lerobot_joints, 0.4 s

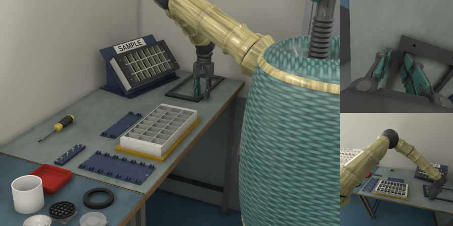R joints 117 26 -64 96 65 -53 -3, 402 -861 21, 0 0 -100, 97 -25 0, 34. Torso joints 593. Base. Camera 185 1008 790, 17 -89 -42, -98 -20 2
{"j1.pos": 116.6, "j2.pos": 25.5, "j3.pos": -64.1, "j4.pos": 95.9, "j5.pos": 64.8, "j6.pos": -52.9, "j7.pos": -2.9, "grip.pos": 30, "t1.pos": 593.2, "forward.pos": 0.0, "left.pos": 0.0, "turn_left.pos": 0.0}

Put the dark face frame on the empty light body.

{"j1.pos": 116.4, "j2.pos": 25.5, "j3.pos": -64.1, "j4.pos": 95.7, "j5.pos": 64.6, "j6.pos": -53.1, "j7.pos": -2.6, "grip.pos": 0, "t1.pos": 593.1, "forward.pos": 0.0, "left.pos": 0.0, "turn_left.pos": 0.0}
